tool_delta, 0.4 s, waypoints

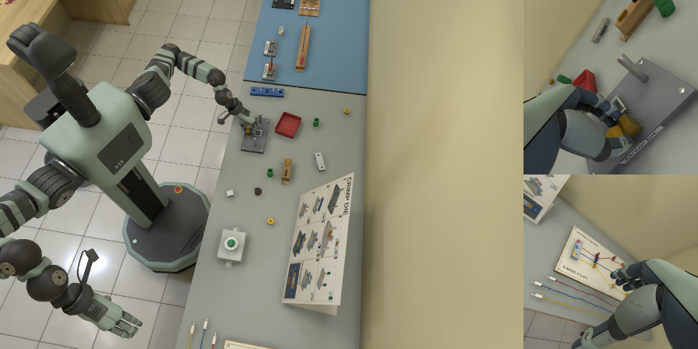R -345 854 62, 0 100 0, 83 0 -55, 81, tips 13 -10 103, 18 89 104, 3 90 105, -11 90 102. L -71 1200 830, -1 100 -2, -99 -1 17, 20, tips 13 -22 105, 20 -55 105, 5 -55 105, -8 -36 47. Base. Camera 1241, -1 89 45, 100 1 0

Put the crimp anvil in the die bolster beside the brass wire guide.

R500500500 L529485448499499495526t500512500i500487500m500487500r500502508 B500500500
